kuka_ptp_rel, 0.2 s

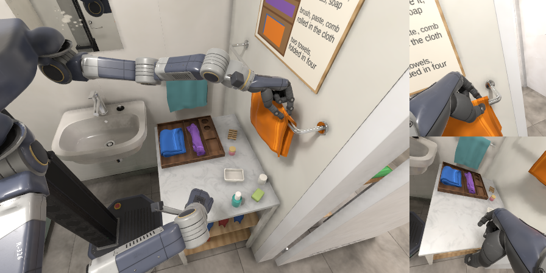R joints 73 69 -96 87 105 -64 -51, 443 -260 182, -15 9 -99, 50 87 0, 47, tips 15 4 125, 15 89 125, 7 43 74, -10 40 66, -22 39 59. L joints -16 87 -52 36 26 -46 56, 744 -174 487, 40 -44 -80, -89 0 -45, 0, tips 16 -34 124, 16 -55 125, 7 -45 65, -10 -42 57, -21 -41 52. Torso joints 699. Base. Camera 429 -530 850, 15 66 -74, 97 -23 -1

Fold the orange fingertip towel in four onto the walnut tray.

R: GRIP(46.4)
L: PTP_REL {A1 0.06, A2 0.14, A3 0.09, A4 0.16, A5 0.07, A6 -0.26, A7 -0.09}
L: GRIP(0.0)
